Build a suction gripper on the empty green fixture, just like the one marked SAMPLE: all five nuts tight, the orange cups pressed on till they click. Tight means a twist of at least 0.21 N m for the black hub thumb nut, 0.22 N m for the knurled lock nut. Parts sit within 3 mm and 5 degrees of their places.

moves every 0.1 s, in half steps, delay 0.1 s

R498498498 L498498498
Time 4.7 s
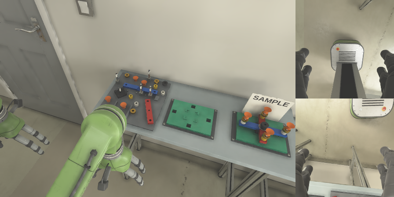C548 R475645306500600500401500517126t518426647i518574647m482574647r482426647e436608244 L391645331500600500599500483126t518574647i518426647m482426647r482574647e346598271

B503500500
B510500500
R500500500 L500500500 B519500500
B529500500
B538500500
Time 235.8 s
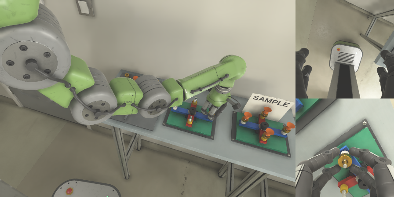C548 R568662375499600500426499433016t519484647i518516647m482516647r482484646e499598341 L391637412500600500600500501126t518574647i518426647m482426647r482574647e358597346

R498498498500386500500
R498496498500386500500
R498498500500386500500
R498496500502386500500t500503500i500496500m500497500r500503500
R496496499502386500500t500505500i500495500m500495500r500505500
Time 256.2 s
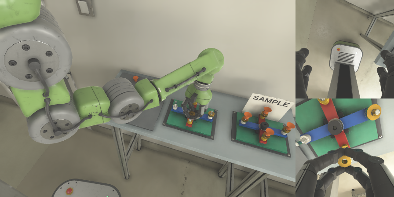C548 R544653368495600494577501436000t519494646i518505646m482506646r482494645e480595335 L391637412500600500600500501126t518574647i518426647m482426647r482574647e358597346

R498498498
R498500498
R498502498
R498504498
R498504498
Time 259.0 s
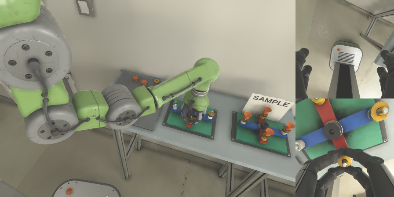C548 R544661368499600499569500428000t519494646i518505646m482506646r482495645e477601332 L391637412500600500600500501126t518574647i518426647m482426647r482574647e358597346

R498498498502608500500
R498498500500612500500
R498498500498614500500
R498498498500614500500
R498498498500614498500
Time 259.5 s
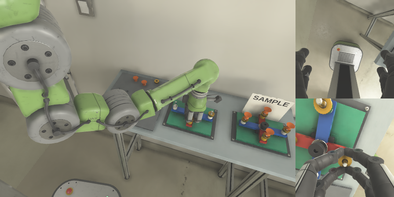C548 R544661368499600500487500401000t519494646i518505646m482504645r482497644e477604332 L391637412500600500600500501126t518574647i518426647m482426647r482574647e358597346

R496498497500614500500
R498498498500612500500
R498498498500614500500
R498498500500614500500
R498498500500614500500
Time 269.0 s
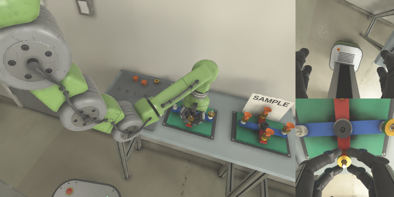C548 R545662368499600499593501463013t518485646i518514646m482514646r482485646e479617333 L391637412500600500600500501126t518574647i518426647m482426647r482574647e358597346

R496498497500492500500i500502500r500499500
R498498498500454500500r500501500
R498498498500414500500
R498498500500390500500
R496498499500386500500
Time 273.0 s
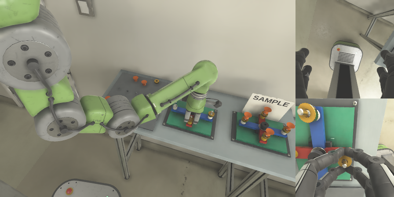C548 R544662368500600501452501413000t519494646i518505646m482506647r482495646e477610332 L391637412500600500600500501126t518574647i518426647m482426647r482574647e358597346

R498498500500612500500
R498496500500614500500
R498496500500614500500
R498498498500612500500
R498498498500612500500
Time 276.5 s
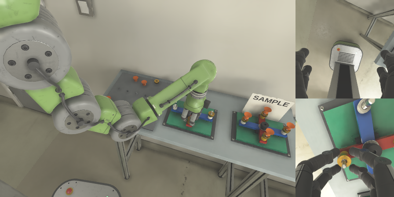C548 R545662368501600499541501591016t518484647i518516647m482516646r482484647e478616333 L391637412500600500600500501126t518574647i518426647m482426647r482574647e358597346

R496498497500390500500
R498498498500390500500
R498498500500390500500
R498496500500392500500
R496498497500392500500
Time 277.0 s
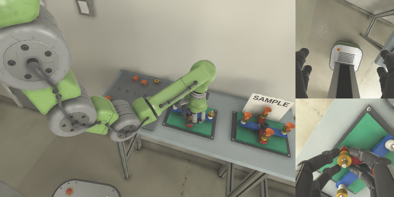C548 R544662368501600500447501585016t518484647i518516647m482516646r482484647e477615333 L391637412500600500600500501126t518574647i518426647m482426647r482574647e358597346

R498498498500390500500
R498498498500390500500
R498498500500390500500
R498498500500390500500
R496498497500390500500
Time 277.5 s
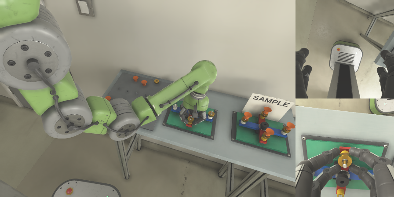C548 R544662368500600501400500503016t518484647i518516647m482516646r482484647e477613332 L391637412500600500600500501126t518574647i518426647m482426647r482574647e358597346

R496498497500390498500
R498496498500390498500
R498498500500390500500t500503500i500497500m500497500r500504500
R498496500500392500500t500505500i500494500m500495500r500506500
R498498498500392500500t500505500
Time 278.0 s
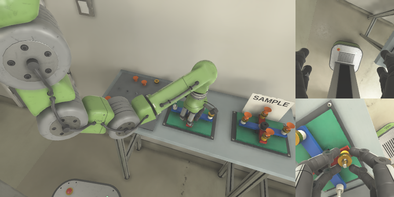C548 R544662368500600501442500419011t518487647i518514647m482514647r482487647e477610332 L391637412500600500600500501126t518574647i518426647m482426647r482574647e358597346

R498498498502390500500t500505500i500494500m500495500r500506500
R498498498502404500500t500505500i500494500m500495500r500506500
R498498498500478500500t500505500i500494500m500495500r500506500
R498498498500556500500t500501500i500497499m500499500r500502499
R498498500500600500500t500504498i500493496m500494497r500508496
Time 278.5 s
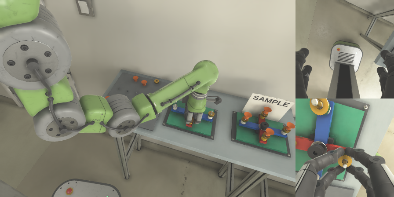C548 R544662368499600501486501401000t518492647i518507648m482509647r482493648e477609332 L391637412500600500600500501126t518574647i518426647m482426647r482574647e358597346

R498498500500610500500t500510495i500486493m500485493r500514493
R498498500500610500500t500513494i500483491m500481491r500518491
R496496497500610500500
R496496497500610500500i500486493m500485493r500514493
R498496500500610500500
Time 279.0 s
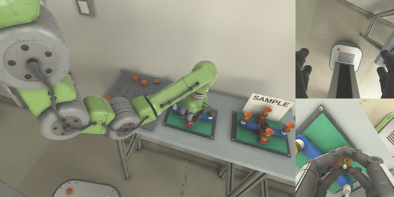C548 R544662368500600501407500464000t519495646i518503645m482505645r482498646e477612332 L391637412500600500600500501126t518574647i518426647m482426647r482574647e358597346

R498496500498612500500
R498496500498610500500
R498496500500610500500
R498496500500610500500
R498498498500610500500
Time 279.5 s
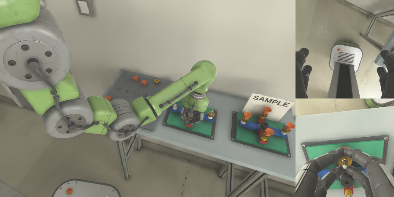C548 R544662368501600500413500549000t519495646i518502645m482505646r482498646e477614332 L391637412500600500600500501126t518574647i518426647m482426647r482574647e358597346

R498498500500610500500r500515492
R498498500500610500500
R498496500500610500500
R498496500500610500500
R498498500500610500500t500508496i500491495m500490495r500510495
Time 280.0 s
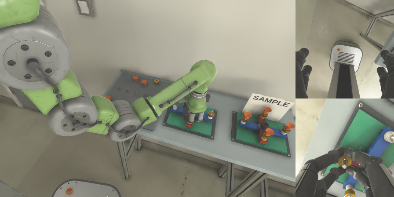C548 R544662368501600499502501600000t519494646i518502645m482506646r482498646e478616333 L391637412500600500600500501126t518574647i518426647m482426647r482574647e358597346

R498498500500610500500i500491496
R498498498500610500500t500510495i500490495m500487494r500511494
R498496500500612500500t499512495i500488494m500484493r500512494
R496498497500612500500t499511495i500488493m500482492r500513493
R496498497500610500500m500482491
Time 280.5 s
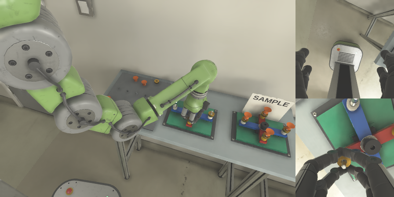C548 R545662368500600499579501562000t519492647i518500644m482508647r482501645e478616333 L391637412500600500600500501126t518574647i518426647m482426647r482574647e358597346

R496496497500610500500t500514494i500489494
R494498499500612500500
R494498499500604500500m500479490
R496498501500568500500
Rt499515493
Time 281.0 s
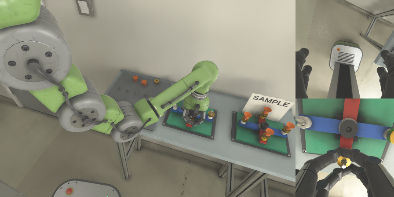C548 R545662368499600500597501474000t519491648i518498644m482514649r482506642e479617333 L391637412500600500600500501126t518574647i518426647m482426647r482574647e358597346

Rm500475489
R496498501500502500500
hold
hold
hold
R496500499500492498500r500506497
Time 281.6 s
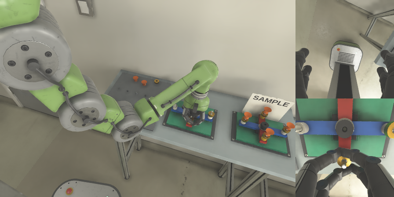C548 R545662368499600499595501469000t519490648i518498644m482514649r482506642e479617333 L391637412500600500600500501126t518574647i518426647m482426647r482574647e358597346

R496500499500480498500t500509495i500498498m500482492r500498500
R496500499500472500500t500498497i500511501m500495496r500485503
R496498499500462500500t500490499i500520503m500505498r500476505
R496496499502434500500t500487500i500522503m500506498r500474505
R494494501502404500500t500489501i500522504r500472506
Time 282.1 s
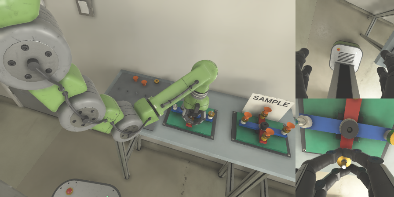C548 R545662368500600499600500492007t519486646i518509645m482515647r482497642e479617333 L391637412500600500600500501126t518574647i518426647m482426647r482574647e358597346

R494494501500386500500t500496500i500509501r500478503
R498490500500384500500i500501500r500495501
R498492498500384500500t500501500r500503500
R501492496500392500500
R510494492500430500500r500504499
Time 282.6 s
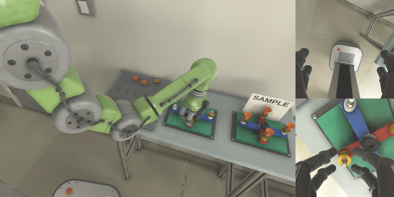C548 R544660368500600499561501580026t519479647i518521647m482520646r482477647e478616333 L391637412500600500600500501126t518574647i518426647m482426647r482574647e358597346

R521496487
R521498487500496500500
R512498490r500501500
R505498495
hold
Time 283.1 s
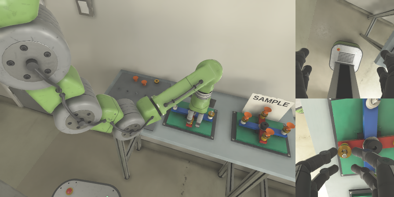C548 R548660366500600499543501590025t519480647i518521647m482520646r482480646e481615333 L391637412500600500600500501126t518574647i518426647m482426647r482574647e358597346

hold
hold
R496498499
R496498501t500503500i500497500m500498500r500502500
Rt500505500i500495500m500496500r500504500
Rt500501500r500504500
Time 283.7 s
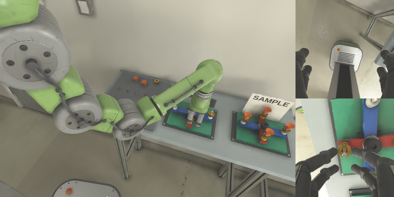C548 R548660366500600499543501590024t519480647i518520646m482519646r482480646e481615333 L391637412500600500600500501126t518574647i518426647m482426647r482574647e358597346

Ri500500499m500496500r500504500
Rt500500499i500500499m500496500r500504500
Rm500496500r500504500
Rm500496500r500504500
Ri500501500m500496500r500504500
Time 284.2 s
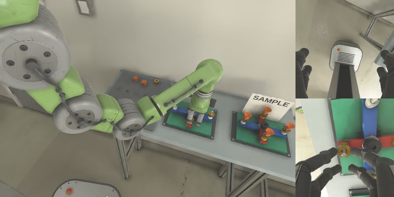C548 R548660367500600499543501590024t519480647i518519646m482513646r482486646e481615333 L391637412500600500600500501126t518574647i518426647m482426647r482574647e358597346

Rm500496500r500504500
Rm500496500r500505500
Rm500495500r500505500
Rm500495500r500505500
Rt500507498i500492498m500492497r500508497
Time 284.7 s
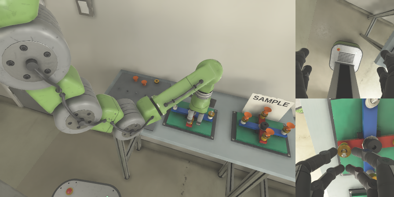C548 R548660366500600499543501590024t519480647i518520646m482508646r482492647e481615333 L391637412500600500600500501126t518574647i518426647m482426647r482574647e358597346

Rm500493496r500507496
Rt500507498i500491498m500492496r500508496
Ri500493498
hold
R498504498t500505499
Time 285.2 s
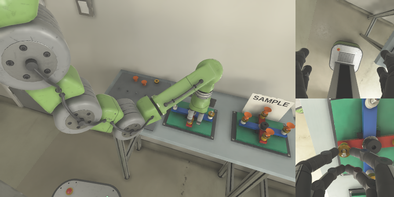C548 R548660367500600499543501590015t519484646i518515645m482506646r482494646e481615334 L391637412500600500600500501126t518574647i518426647m482426647r482574647e358597346

R498510498t500504499i500494498m500491496r500509496
R498514498t500505499i500493498m500490496r500511496
R496516497500502500500i500492498m500488495r500512495
R497516495500516500500t500506498i500491497m500487494r500513494
R495516493500530500500t500507498i500489496m500486493r500514493
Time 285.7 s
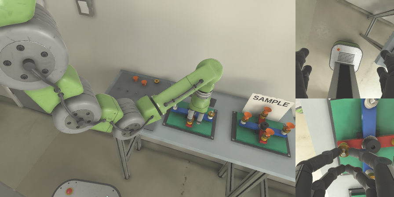C548 R548660367501600499544500590012t519486645i518514645m482506646r482495646e481615334 L390637412500600500600500501126t518574647i518426647m482426647r482574647e358597346

R495516491498540500500t500508497m500485492r500515492
R494516491498542500500i500487495m500483491r500516491
R492516490498542500500t501509497i500486495m500482491r500518491
R491516492500538500500t501510496i500485494m500481490r500519490
R493516495498526502500t501511496i500484493m500480489r500520489
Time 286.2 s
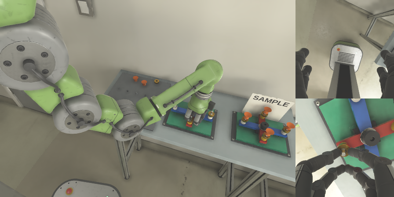C548 R548660365500600499569500573011t517486644i518513644m482506646r482495646e481615333 L391637412500600500600500501126t518574647i518426647m482426647r482574647e358597346

R492516497498512502500i500482492m500479488r500521488
Rt502513495i500481492m500478488r500522488
Ri500480491m500477487r500523487
R494516497498504500500t502514494i500479490m500476486r500524486
R492516497498518500500t502515494i500478490m500475485r500525485
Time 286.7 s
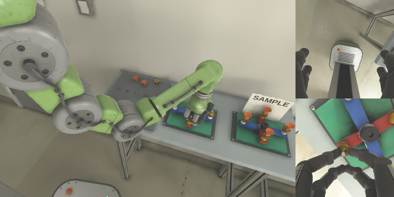C548 R548660365500600499576500565011t517486645i518514645m482505646r482495646e481615333 L391637412500600500600500501126t518574647i518426647m482426647r482574647e358597346

R491516494500530500500t502516493i500476489m500473484r500526484
R490516496500524502500t502517493i500475488m500472483r500527483
R492516499498512502500t502518492i500474487m500472482r500528482
Rt502519491i500473486m500471481r500529481
Ri500472485m500470480r500530480
